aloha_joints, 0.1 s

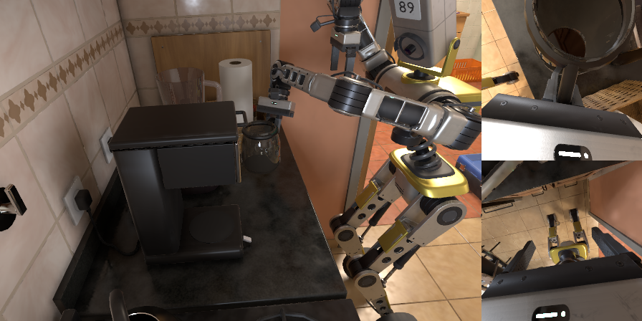R joints 148 19 -98 96 146 -96 77, 280 -23 304, 0 0 -100, 0 -100 0, 110. L joints 109 -2 -100 71 90 -102 126, 496 7 116, 24 38 -89, 84 -54 0, 16. Torso joints 368. Camera 631 908 610, -3 -84 -54, -100 7 -4
[1.902, -0.031, -1.754, 1.240, 1.578, -1.789, 2.199, 0.14, 2.583, 0.325, -1.703, 1.679, 2.541, -1.680, 1.344, 1.00, 0.368]

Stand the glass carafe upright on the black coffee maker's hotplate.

[1.910, -0.008, -1.757, 1.286, 1.565, -1.785, 2.205, 0.00, 2.584, 0.323, -1.702, 1.679, 2.542, -1.679, 1.345, 1.00, 0.368]
